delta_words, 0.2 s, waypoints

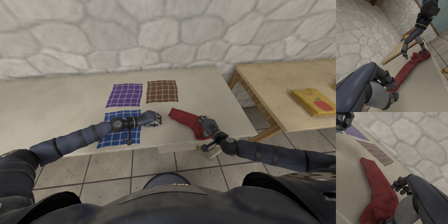R 199 615 313, -11 93 36, -27 -38 89, 80, tips 15 -1 124, 21 94 125, 4 94 125, -13 92 122, -27 93 108. L -57 576 320, 48 85 22, -77 53 -36, 8, tips 15 -35 124, 21 -58 125, 4 -58 125, -12 -59 122, -28 -61 109. Base. Head -5 55. Camera 1454, 0 82 57, 100 0 0

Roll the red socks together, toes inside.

R left 1 down 1 away 4 tipnear 1 open 13t501489498i500503500m500502500r501505500l499504498 L right 0 tipaway 0t500500500m500500500l500500500 B500500501 E502500
